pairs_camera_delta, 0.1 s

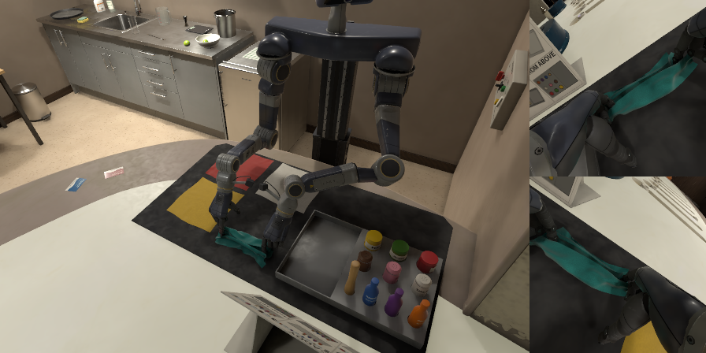R -133 178 1258, 20 70 69, -49 68 -55, 71, tips 15 -13 123, 15 103 124, 7 44 74, -10 40 66, -22 39 59. L 25 231 1188, 0 61 79, 51 -68 53, 68, tips 15 12 123, 15 -98 125, 6 -43 74, -10 -40 66, -22 -39 60. Base. Camera 989, -4 -74 -67

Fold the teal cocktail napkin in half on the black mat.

R: position x=+5 y=-2 z=+8 rotation rx=+0.9 ry=+0.2 rz=-0.4 grip=-16 thumb thumb_x=+0 thumb_y=-1 thumb_z=+0 index index_x=+1 index_y=-11 index_z=+3 middle middle_x=+0 middle_y=+0 middle_z=+0 ring ring_x=+0 ring_y=+0 ring_z=+0 little little_x=+1 little_y=+0 little_z=-1 | L: position x=+4 y=-2 z=+5 rotation rx=+0.3 ry=+0.1 rz=-0.3 grip=-1 thumb thumb_x=+0 thumb_y=+0 thumb_z=+0 index index_x=+0 index_y=+3 index_z=+1 middle middle_x=+0 middle_y=+0 middle_z=-1 ring ring_x=+0 ring_y=+0 ring_z=+0 little little_x=+0 little_y=+0 little_z=+0 | base forward=+0 left=+0 turn_left=+0.0
